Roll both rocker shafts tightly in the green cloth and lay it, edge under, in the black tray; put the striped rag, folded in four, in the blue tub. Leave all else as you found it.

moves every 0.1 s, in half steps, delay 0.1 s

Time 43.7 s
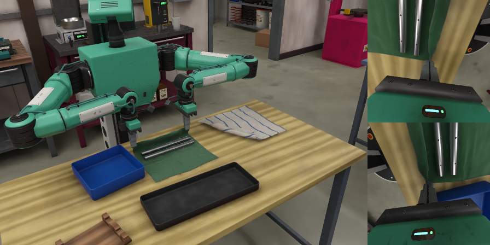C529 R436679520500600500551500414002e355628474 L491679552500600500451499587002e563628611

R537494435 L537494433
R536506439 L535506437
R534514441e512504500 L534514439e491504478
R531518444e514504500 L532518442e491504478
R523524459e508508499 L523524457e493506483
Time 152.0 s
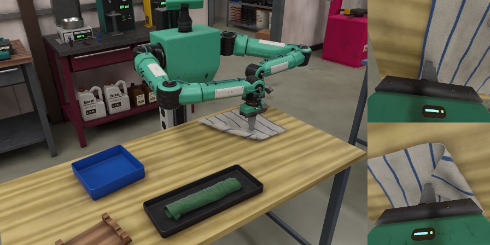C529 R564689562500600500413500451000e474630536 L572689601500600500413500451000e643633661

hold
R498500500
R498502500
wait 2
R491500490
R480500474
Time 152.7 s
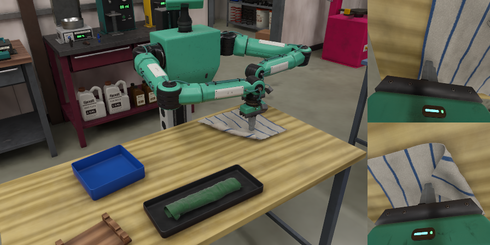C529 R564689561500600500413500451000e473630536 L572689601500600500413500451000e643633661

R472500461
R471500455
R471500455
R471500457
R473500457
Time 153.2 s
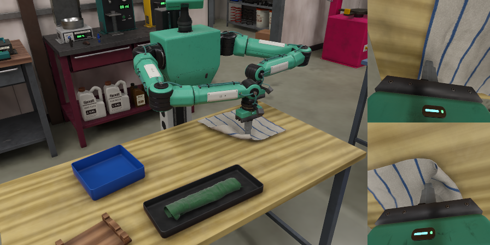C529 R557689550500600500413501451000e464630533 L572689601500600500413500451000e643633661

R473500457
R471500457
R471500457
R473500455
R473500457
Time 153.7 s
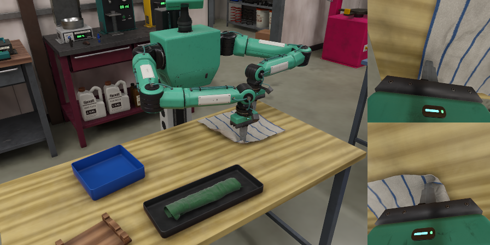C529 R550689538500600501413501451000e456630531 L572689601500600500413500451000e643633661

R471500457
R471500455
R478500464
hold
R497500495
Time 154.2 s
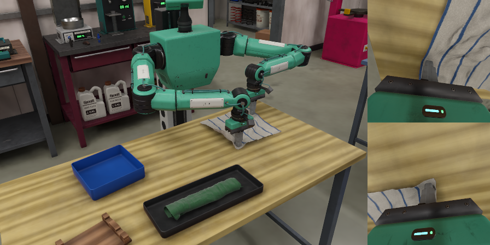C529 R544689529501600501413501451000e450630530 L572689601500600500413500451000e643633661

hold
hold
hold
R490490486 L499482504
R482476475 L497462504
R484456477 L490446500
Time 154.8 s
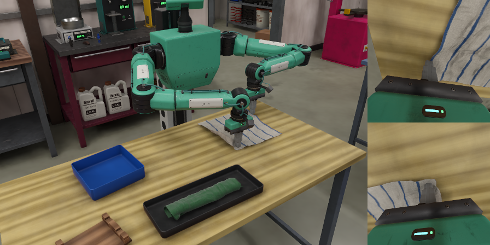C529 R543687526500600501413500451000e449629530 L572686602500600500413500451000e643632661

R494440489498498500510 L478440500500500500512
R519438509 L451446500e484474449
R548444530500500500511 L426456496500500500523e472476422
R567454546 L414462494e460478408
R576460553500500500511 L410462495500500500533
